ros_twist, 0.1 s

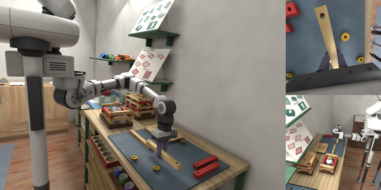R 600 -253 70, 1 -1 -100, -100 1 -1, 23. Base. Camera 116 -753 490, 55 80 -21, 83 -55 9

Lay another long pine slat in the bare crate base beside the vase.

twist: {linear: {x: 0.030, y: 0.214, z: 0.087}, angular: {x: 0.03, y: 0.02, z: -0.04}}
gripper: {position: 0.014}
cmd_vel: {linear: {x: 0.000, y: 0.000}, angular: {z: 0.00}}
